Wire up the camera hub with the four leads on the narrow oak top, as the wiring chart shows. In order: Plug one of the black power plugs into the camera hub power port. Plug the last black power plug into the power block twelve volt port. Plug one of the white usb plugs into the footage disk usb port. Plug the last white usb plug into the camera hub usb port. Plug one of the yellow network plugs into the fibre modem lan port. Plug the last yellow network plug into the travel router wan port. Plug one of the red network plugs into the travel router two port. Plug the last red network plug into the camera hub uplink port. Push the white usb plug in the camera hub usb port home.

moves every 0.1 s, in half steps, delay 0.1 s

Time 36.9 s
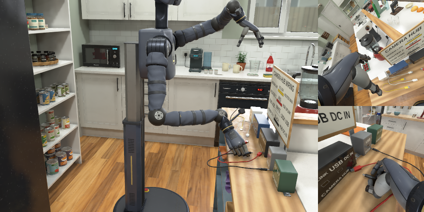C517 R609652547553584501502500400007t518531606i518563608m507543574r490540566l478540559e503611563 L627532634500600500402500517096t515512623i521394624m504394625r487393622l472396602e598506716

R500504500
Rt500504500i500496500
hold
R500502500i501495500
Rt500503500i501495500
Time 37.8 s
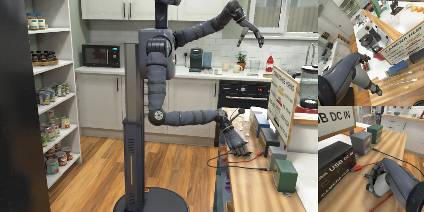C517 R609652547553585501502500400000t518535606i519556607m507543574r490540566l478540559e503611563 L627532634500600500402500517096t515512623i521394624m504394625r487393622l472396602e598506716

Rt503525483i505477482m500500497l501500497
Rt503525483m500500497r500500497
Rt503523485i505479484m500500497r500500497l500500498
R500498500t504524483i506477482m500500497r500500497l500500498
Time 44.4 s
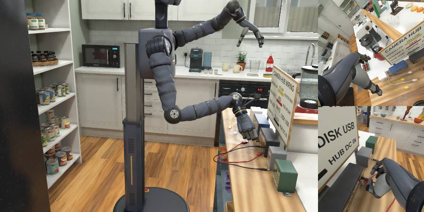C517 R619633546549587491481500402005t517533606i518562608m507543569r490540560l478540554e522610568 L627532634500600500402500517096t515512623i521394624m504394625r487393622l472396602e598506716

Rm499500504r500501504l500500503
R500498498t500498500i500502500r500500502l500500502
R493492482r500500502l500500502
R488486463m500501501
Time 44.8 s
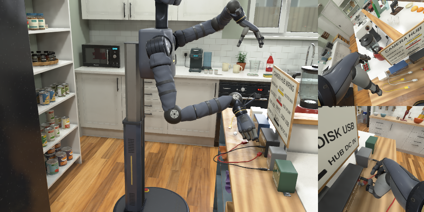C517 R619633545549587491481500402006t517532606i518563608m506543574r490541565l478540558e522610567 L627532634500600500402500517096t515512623i521394624m504394625r487393622l472396602e598506716

R480490437500500498500r500499501e475490462
R475500419l501499501e465488454
R470514410500500498500e461488456
R470528412500500496500e460488465
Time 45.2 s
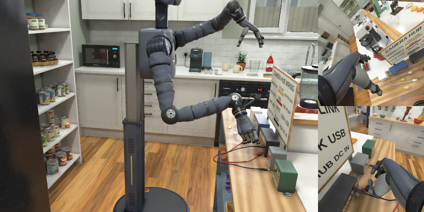C517 R614633528550586490481500402008t517531606i518564608m506544574r490540566l479539560e515607558 L627532634500600500402500517096t515512623i521394624m504394625r487393622l472396602e598506716

R473538418e462488470
R475544427e470490478
R482540445500500498500e479494485
R488532463
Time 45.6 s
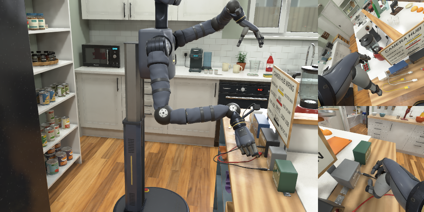C517 R609640514551585491481500402008t517531606i518564608m506544574r490540566l479539560e509605553 L627532634500600500402500517096t515512623i521394624m504394625r487393622l472396602e598506716

R493518482
hold
R500500500
hold
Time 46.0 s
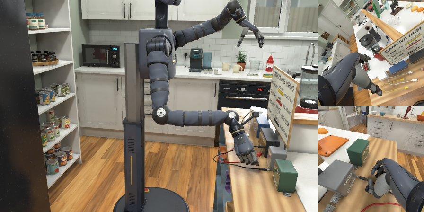C517 R608644510552585490481500402008t517531606i518564608m506544574r490540566l479539560e508605553 L627532634500600500402500517096t515512623i521394624m504394625r487393622l472396602e598506716

R502500500
R512510499
R524520496
R528526494
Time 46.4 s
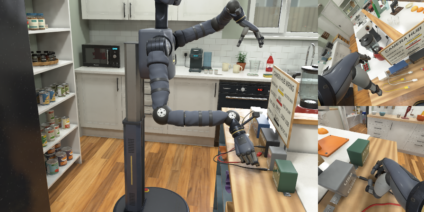C517 R610645510552585491481500402008t517531606i518564608m506544574r490540566l479539560e511605554 L627532634500600500402500517096t515512623i521394624m504394625r487393622l472396602e598506716

R524528494498500498500
R514528499
R506526502
hold
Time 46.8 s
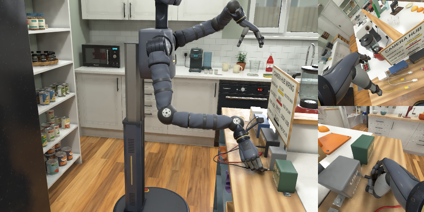C517 R615652509552585490481500402008t517531606i518564608m506544574r490540566l479539560e515606556 L627532634500600500402500517096t515512623i521394624m504394625r487393622l472396602e598506716

R500504498
hold
hold
Rt500504501i500496500
Rt500505500i500495500
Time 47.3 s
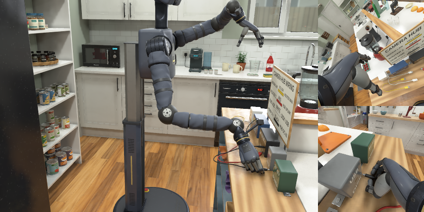C517 R615652509553584490481500402007t518531606i518563608m506544574r490540566l479539560e515606556 L627532634500600500402500517096t515512623i521394624m504394625r487393622l472396602e598506716

R500502500i500495500
Ri501495500
Ri501495500
Rt500497500i500499500
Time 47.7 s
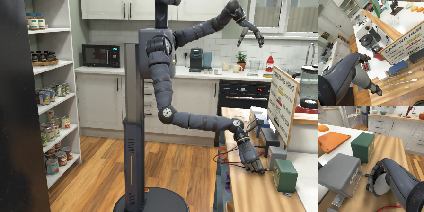C517 R615652509552584490481500402000t518535606i519557608m506544574r490540566l479539560e515606556 L627532634500600500402500517096t515512623i521394624m504394625r487393622l472396602e598506716

Rt501507495i502491494m500500498r500501498l500501499
Rt502518489i503483488m500500497r500500497l500500497
R500500500t503524484i504479483m500500497r500500497l501500497
Rt503521487i503481486m500500497r500500497l501500497
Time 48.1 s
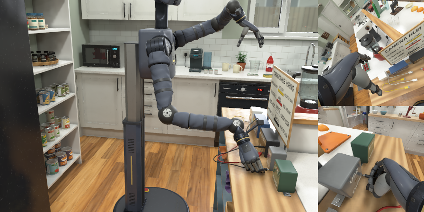C517 R615652509552585490481500402000t518536605i520556607m506544572r490540564l479539558e515606556 L627532634500600500402500517096t515512623i521394624m504394625r487393622l472396602e598506716

Rt503519489i503482488m500500497r500500497l501501497
Rt502516491i503484490m500500497r500500497
Rt502512494i502488493m500500497r500500497l500500498
Rt502511494m500500497r500501497l500500498
